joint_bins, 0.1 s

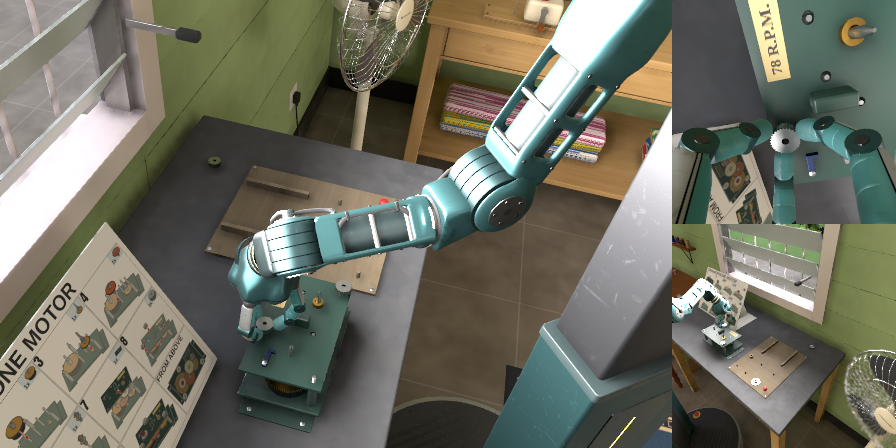R joints -86 15 75 -39 -80 -101, 173 418 98, 0 0 -100, -98 -19 0, 25, tips 0 -21 152, 18 11 152, -17 10 152. Torso joints 839. Base. Camera -383 618 892, 63 -34 -70, -40 -91 9

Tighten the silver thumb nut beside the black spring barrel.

128 137 114 126 109 157 36 128 128 128 129 129 127 127 128 128 128 128 128 128
